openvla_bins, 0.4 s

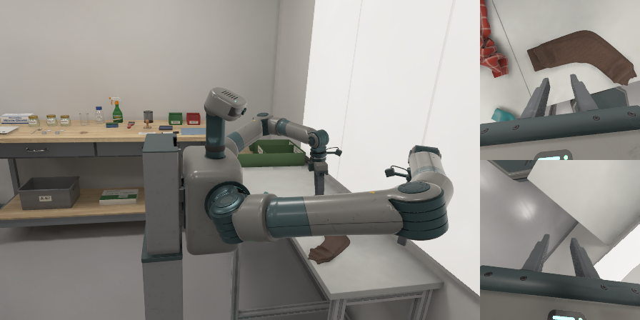R 515 241 1020, -4 95 31, 76 -17 63, 45. L 353 156 1460, 10 94 31, 3 31 -95, 45. Base. Camera 1536, 4 -95 -31

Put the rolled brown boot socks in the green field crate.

128 128 128 128 128 128 89 124 137 121 118 124 129 90 128 128 128
